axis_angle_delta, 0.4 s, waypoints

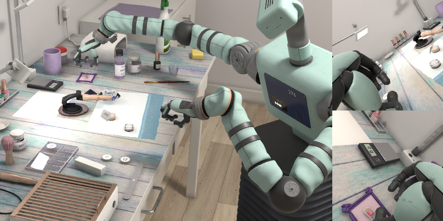R 523 -722 50, 9 13 -99, 94 -35 4, 18, tips 14 18 91, 14 61 91, 5 36 62. L 522 -96 116, 14 -45 -88, -67 61 -42, 6, tips 15 -26 91, 15 -53 92, 6 -36 62. Camera 1250 1062 855, -47 -76 -46, -86 50 4

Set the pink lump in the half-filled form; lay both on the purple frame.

right position: -1.6 2.1 4.8; rotation: -0.66 -0.74 -0.07 12.2; gripper: 1.8; thumb: 0.0 0.0 0.0; index: 0.0 0.1 0.1; middle: 0.0 0.0 0.0
left position: 0.0 0.0 0.0; thumb: 0.0 0.0 0.0; index: 0.0 0.0 0.0; middle: 0.0 0.0 0.0
